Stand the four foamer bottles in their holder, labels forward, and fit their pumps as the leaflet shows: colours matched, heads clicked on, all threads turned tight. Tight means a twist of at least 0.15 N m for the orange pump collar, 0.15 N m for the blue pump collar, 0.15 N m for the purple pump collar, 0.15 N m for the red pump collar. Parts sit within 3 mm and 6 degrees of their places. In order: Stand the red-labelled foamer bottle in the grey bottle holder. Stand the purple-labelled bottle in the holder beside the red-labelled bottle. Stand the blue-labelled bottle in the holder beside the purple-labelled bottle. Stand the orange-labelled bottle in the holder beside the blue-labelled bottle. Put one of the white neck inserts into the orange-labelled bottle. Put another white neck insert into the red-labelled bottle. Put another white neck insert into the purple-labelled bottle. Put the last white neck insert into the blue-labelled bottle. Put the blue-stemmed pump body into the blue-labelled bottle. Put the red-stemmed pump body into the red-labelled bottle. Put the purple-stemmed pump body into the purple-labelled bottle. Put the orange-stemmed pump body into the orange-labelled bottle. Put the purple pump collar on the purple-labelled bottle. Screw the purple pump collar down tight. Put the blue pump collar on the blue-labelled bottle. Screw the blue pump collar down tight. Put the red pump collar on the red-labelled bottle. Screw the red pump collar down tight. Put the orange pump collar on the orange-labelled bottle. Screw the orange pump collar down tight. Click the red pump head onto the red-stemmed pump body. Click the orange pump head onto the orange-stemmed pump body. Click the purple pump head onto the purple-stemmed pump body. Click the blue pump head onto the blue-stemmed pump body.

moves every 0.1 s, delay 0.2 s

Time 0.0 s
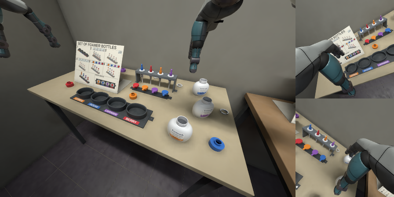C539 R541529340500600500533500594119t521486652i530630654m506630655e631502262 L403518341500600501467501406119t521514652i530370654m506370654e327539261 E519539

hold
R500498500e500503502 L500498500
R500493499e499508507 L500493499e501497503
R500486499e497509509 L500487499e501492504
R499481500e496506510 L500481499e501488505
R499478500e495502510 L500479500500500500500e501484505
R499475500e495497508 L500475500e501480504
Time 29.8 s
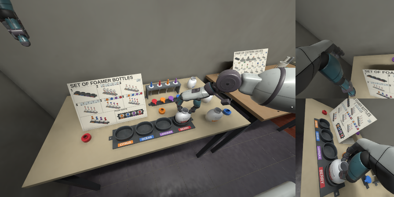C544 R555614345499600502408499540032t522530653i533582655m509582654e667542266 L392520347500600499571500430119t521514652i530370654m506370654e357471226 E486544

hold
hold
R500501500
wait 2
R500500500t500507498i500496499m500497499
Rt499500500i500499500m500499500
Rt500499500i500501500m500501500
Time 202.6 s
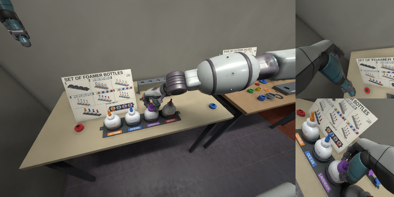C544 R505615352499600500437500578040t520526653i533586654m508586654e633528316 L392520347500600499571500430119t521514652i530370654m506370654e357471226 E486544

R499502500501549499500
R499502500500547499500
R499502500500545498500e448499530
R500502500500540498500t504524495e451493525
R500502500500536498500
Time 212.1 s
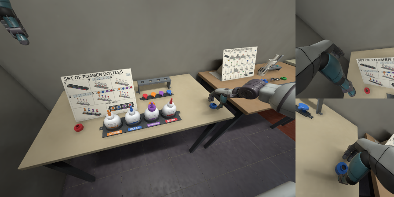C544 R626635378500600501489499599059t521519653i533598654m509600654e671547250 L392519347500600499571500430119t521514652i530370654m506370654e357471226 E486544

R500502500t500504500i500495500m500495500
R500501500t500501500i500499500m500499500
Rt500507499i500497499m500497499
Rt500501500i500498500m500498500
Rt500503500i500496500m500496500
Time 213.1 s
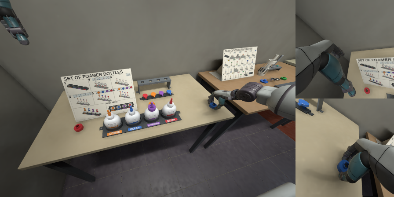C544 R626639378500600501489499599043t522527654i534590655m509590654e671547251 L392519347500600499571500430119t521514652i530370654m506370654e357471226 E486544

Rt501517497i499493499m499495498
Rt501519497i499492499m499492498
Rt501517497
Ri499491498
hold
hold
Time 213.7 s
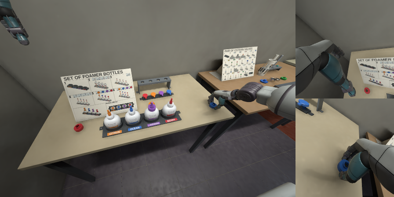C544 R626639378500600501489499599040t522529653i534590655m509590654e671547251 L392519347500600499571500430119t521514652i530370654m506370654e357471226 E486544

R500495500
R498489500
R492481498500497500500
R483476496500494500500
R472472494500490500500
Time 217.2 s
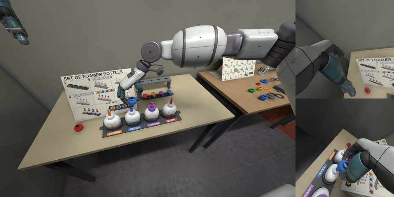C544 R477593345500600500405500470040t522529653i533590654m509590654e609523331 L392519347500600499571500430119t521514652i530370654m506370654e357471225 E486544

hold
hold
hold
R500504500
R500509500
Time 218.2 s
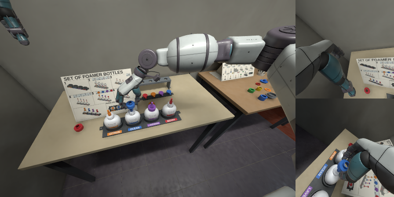C544 R475601345500600500405500468040t522529653i533590654m509590654e607527333 L392519347500600499571500430119t521514652i530370654m506370654e357471226 E486544

R500515500e500507501
R500509500e498504501
R500507499
R500505500
R500505500
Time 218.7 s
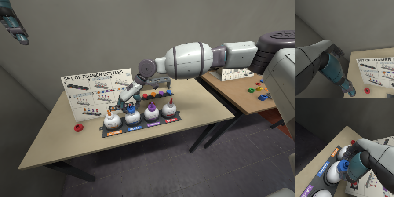C544 R475610345500600501405500468040t522529653i533589654m509589654e605530334 L392519347500600499571500430119t521514652i530370654m506370654e357471226 E486544

hold
hold
R501503500
R501501500
R501498500
R501497500501500501500
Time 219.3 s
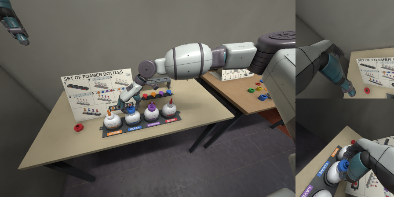C544 R475610345500600501405500468040t522529653i533589654m509589654e605531334 L392519347500600499571500430119t521514652i530370654m506370654e357471226 E486544

R501498500503500502500
R501500499503500502500
R501503499
R500505500
R500506500
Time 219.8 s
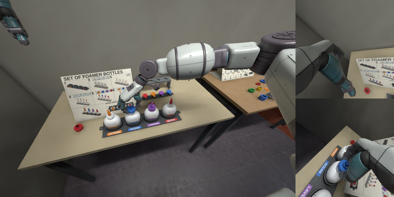C544 R475609345498600504405499468040t522529653i533589654m509589654e607531333 L392519347500600499571500430119t521514652i530370654m506370654e357471225 E486544

R500506500
hold
hold
R500503500m500492497
R500502500
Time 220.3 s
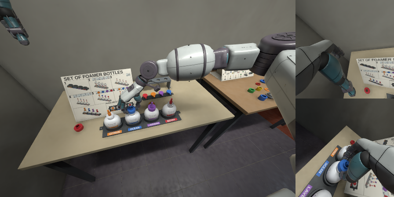C544 R475610345497600504405499468040t521529653i533589654m509589654e607531333 L392519347500600499571500430119t521514652i530370654m506370654e357471226 E486544

R501499500
R501497500
hold
R500500500
R500503500
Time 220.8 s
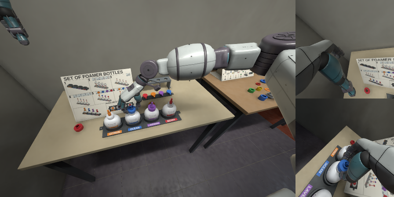C544 R475609344498600504405499468040t522529653i533589654m509589654e608531333 L392519347500600499571500430119t521514652i530370654m506370654e357471225 E486544

R500505500
R500506500
R501506500
hold
hold
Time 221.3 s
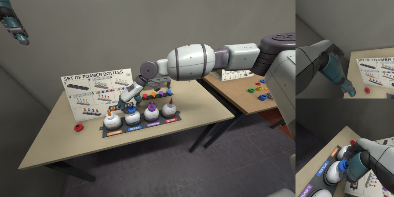C544 R475610345498600504405499468040t521529653i533589654m509589653e607532333 L392519347500600499571500430119t521514652i530370654m506370654e357471226 E486544

hold
R500503500e497498501
R500501500e497496501
R500498500
R500496501500500499500
hold
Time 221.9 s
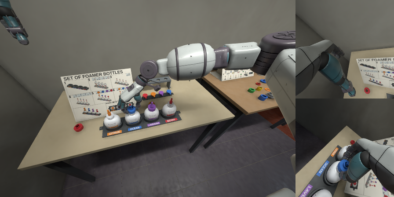C544 R475609344498600504405499468040t521529653i533589654m509589653e607530333 L392519347500600499571500430119t521514652i530370654m506370654e357471226 E486544

R499500501500500498500
R499504500
R499505500
R500505500
R500506500
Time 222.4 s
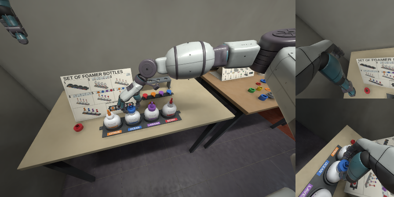C544 R475609345500600504405501468040t522529653i533589654m509589653e606529333 L392518347500600499571500430119t521514652i530370654m506370654e357471225 E486544

hold
hold
R501505501
hold
hold
R501503501
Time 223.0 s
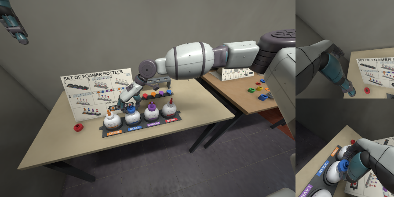C544 R475609345500600504405501468040t521529653i533589654m509589653e606530334 L392518347500600499571500430119t521514652i530370654m506370654e357471226 E486544

R501501501
R500498501
R500496500
R500497499
R500500499499500499500
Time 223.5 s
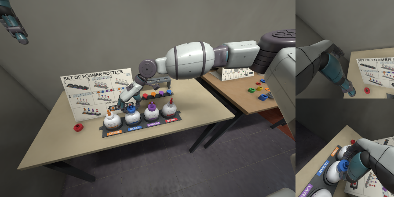C544 R475609344500600504405501468040t521529653i533589654m509589653e606530333 L392518347500600499571500430119t521514652i530370654m506370654e357471225 E486544

R500504499
R500506499
R500505500
R500503500
hold
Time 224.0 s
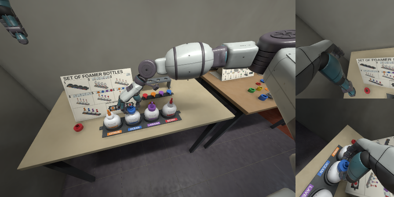C544 R475610344501600503405502468040t521529653i533589654m509589653e606530334 L392518347500600499571500430119t521514652i530370654m506370654e357471225 E486544

R500501500
Re499497500
hold
hold
hold
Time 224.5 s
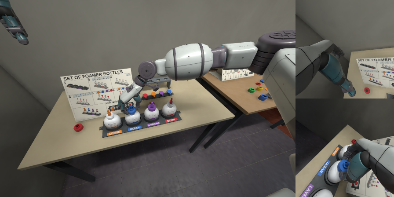C544 R475611344501600503405502468040t521529653i533589654m509589653e605531334 L392519347500600499571500430119t521514652i530370654m506370654e357471225 E486544

hold
R500501500500500501500
R501502501499501501500
R501504501499507501500
R501504501498515501500
R502504500499522501500e509485494
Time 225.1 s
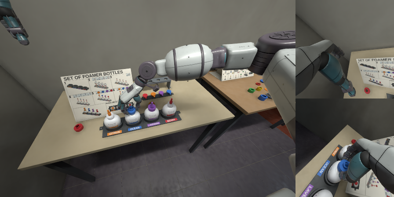C544 R475612344500600502405501468040t521529653i533589654m509589653e606531334 L392519347500600499571500430119t521514652i530370654m506370654e357471226 E486544

R502502499500526501500e505477494
R501502498500527500500
R500502498500527500500e507499496 Le500500501
R499502499500528500500e510524498
R500502499501530500500t503517496i500492499m499493498e513542498
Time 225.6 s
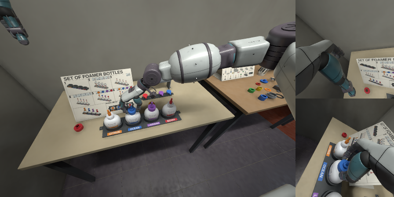C544 R476612344499600500400499504040t521529653i534589654m509589653e609523332 L392519347500600499571500430119t521514652i530370654m506370654e357471226 E486544

R501502500501531500500
R500502500501535500500
R499502499501539500500
R498502498501543500500
R498502499501548500500e463514518
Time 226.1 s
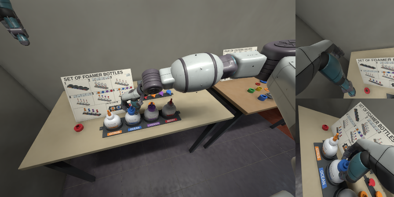C544 R476613344500600499416500554040t522530653i534590654m508589653e611537331 L392520347499600499571500430119t521514652i530370654m506370654e357471226 E486544

R499502499501551499500
R498502499501551498500e442510522
R498502499501550498500e438502520
R498502499500551498500e436487518
R498502500500551497500e434469515
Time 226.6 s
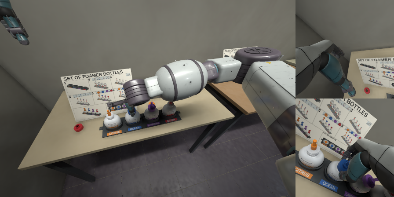C544 R475613343498600499483501598040t522529653i534590654m508589653e594544339 L392519347499600499571500430119t521514652i530370654m506370654e357471226 E486544

R498502500500549497500e433456509
R498502500500543497500e444455504
R499501501500532498500e459464500
R500501501499519498500t501509498i499495499m500496499e475477499
R501501501499508498500t500501500i500499500m500499500e485481498
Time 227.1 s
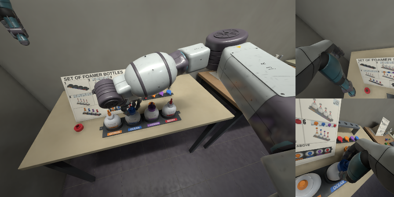C544 R475614343498600500562502578040t522530653i534590654m508589653e565530345 L392519347499600499571500430119t521514652i530370654m506370654e357471226 E486544

R500500500t500499500i500501500m500501500e491485498
R500499500e495485498
R500499500500498500500t501500500i500501500m500501500e498488498
R501499501500492500500t501500500i500501500m500501500e503489498
R501498502500481500500t501496500i500505500m500505500
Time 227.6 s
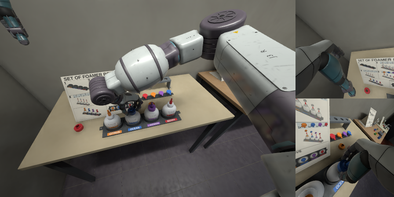C544 R475613343499600499575501567043t522527653i534591654m508591653e557519344 L392519347499600499571500430119t521514652i530370654m506370654e357471226 E486544

R502500501500468500500t500489500i500509500m500509501
R502500500500457500500t499487500i499509500m501511501
R501500500500450501500t499491500m501507501
R501500500500448501500m501502500
R501500500500447501500e559496487
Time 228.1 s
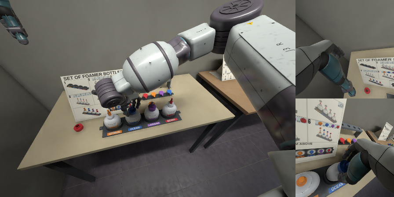C544 R475613344500600499542501591061t522518653i534599655m508599654e566514342 L392519347500600499571500430119t521514652i530370654m506370654e357471225 E486544

R501500500500447501500m500499500
R501499500499447502500e558495481
R501499500499449502500
R501498500499453502500e535490484
R501500500499457502500e519483487
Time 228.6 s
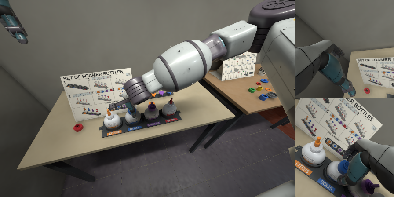C544 R475612344502600500453501588067t522514653i533601654m509601654e592511336 L392518347500600499571500430119t521514652i530370654m506370654e357471225 E486544

R500499502499467502500
R500502500499477502500
R499499501499483501500
R500500500499484500500e486474496
R500500500499484500500
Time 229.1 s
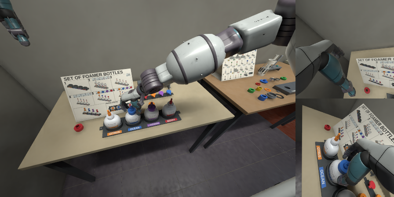C544 R475613344500600501409499541067t522514653i533601654m509601655e600504331 L392519347500600499571500430119t521514652i530370654m506370654e357471226 E486544

R500499500499485500500
R500499501500485500500t500503500i500498500m500497500e496496500
R499500501500483500500t500501500i500499500m500499500e515528506
R500502500499482500500t500506500i500497500m500498500
R501501501499481501500t500502500m500498500
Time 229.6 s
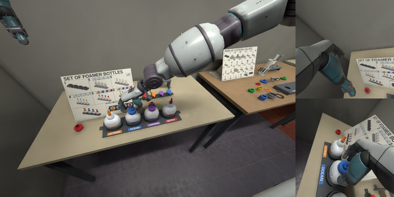C544 R475612344499600501401499515066t522515653i533601654m509601655e594494329 L392519347500600499571500430119t521514652i530370654m506370654e357471226 E486544

R501500500500480501500t500501500i500499500m500499500
R500500500500480500500t500505500i500497500m500496500
R499500499500481500500t500501500i500498500m500498500
R499500499499484500500t500504500i500495500m500495500
Rt500504500i500495500m500495500
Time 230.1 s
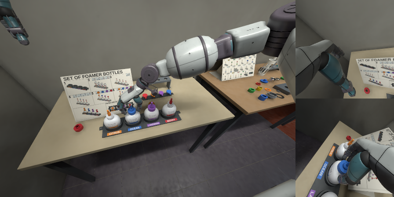C544 R475613344499600501402499482059t522518653i533598655m509598655e602515332 L392519347499600499571500430119t521514652i530370654m506370654e357471225 E486544

R500500501500497500500i500495500m500495500
Rt499504500i500495500m500495500
R500500500500500500500t499504500i500495500m500495500
Ri500495500m500495500
Rt500499500i500495500m500500499
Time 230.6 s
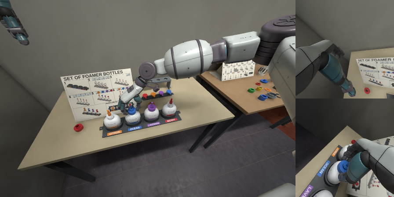C544 R475613344498600501405499467047t522524653i533591655m509591654e602521334 L392519347500600499571500430119t521514652i530370654m506370654e357471226 E486544

Rt500501500i500499500m500499500
Rt501509499i500498500m500496499
Rt501517497i499495499m500492498
Rt502519496i499492498m500491497
Rt501517496
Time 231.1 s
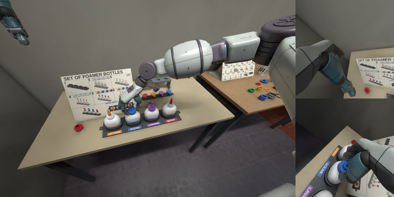C544 R475612344499600501405499468042t521526653i534588655m509588655e603522334 L392519347500600499571500430119t521514652i530370654m506370654e357471226 E486544

Rt501518496i499490498m499490497
Ri499491498
hold
Rt501519496i499491498m500490497
R500501499500501500500t501523495i499488498m500488497
R500501499500503500500i499488497m500487496
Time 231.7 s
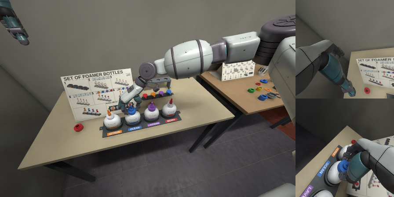C544 R475613344498600501405499468040t522527653i534587655m509588654e603522334 L392519347500600499571500430119t521514652i530370654m506370654e357471226 E486544

R500502498500512500500t501524494e499482497 Le500500500
R500503498500522500500
R500502499500526500500e488454493
R499502499500523500500
R500503500500520499500e478455494
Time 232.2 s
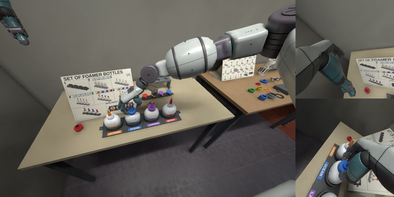C544 R475613344499600501401499488040t521527653i534586654m509587654e602515333 L392519347500600499571500430119t521514652i530370654m506370654e357471226 E486544

R500503499500518499500e483468495
R500503499500517500500e495486497
R500503499500519500500e510512501
R500503499500524500500e522544506
R500503501500530500500e526556507
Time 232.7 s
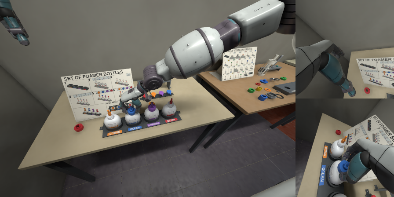C544 R474613344499600500402499521040t520526653i534586654m509587654e596497330 L392519347500600499571500430119t521514652i530370654m506370654e357471226 E486544

R501503502501534500500
R500503501501539500500t504525495i498490498
R498502501501544499500e480521514 Le499498499
R498503500501547500500e465513518
R499502501501549499500t502524494
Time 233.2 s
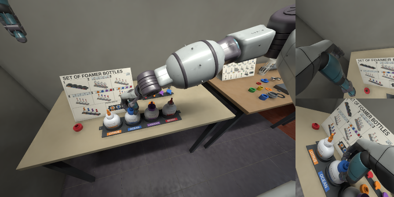C544 R475612343499600499429500571040t521527653i534586654m509587654e602515332 L392517346500600500571500430119t521514652i530370654m506370654e357471225 E486544

R499503501501549499500e447507518
R499503501501549499500
R499502501501549498500e440500513
R500503501500549498500e443501511 Le500502500
R499502502500548498500
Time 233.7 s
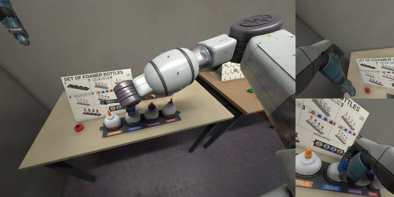C544 R475614344498600499506501600040t521527653i533586654m509587654e583522341 L392520347499600499571500430119t521514652i530370654m506370654e357472226 E486544

R500503500500545498500e458506506
R499502501500534498500e462489501
R500502501500522498500t501518496i499492498m500491498e470481498
R500502500500512499500t500506499i500497499m500497499
R500501500t500499500i500501500m500501500
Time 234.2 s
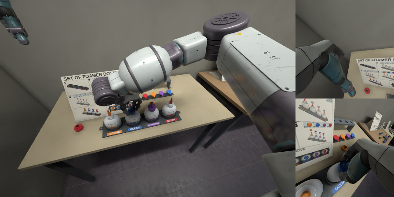C544 R475614344499600499570501571040t521527653i533586654m509587654e561522344 L392519347499600499571500430119t521514652i530370654m506370654e357471226 E486544

R500500501
R500500501499499499500t501500500i500501500
R500500500500494499500t501500500i500501500m500501500
R500500498500486500500t501498500i500503500m500503500e507492499
R501500498500473500500t500494500i500509500m500508500
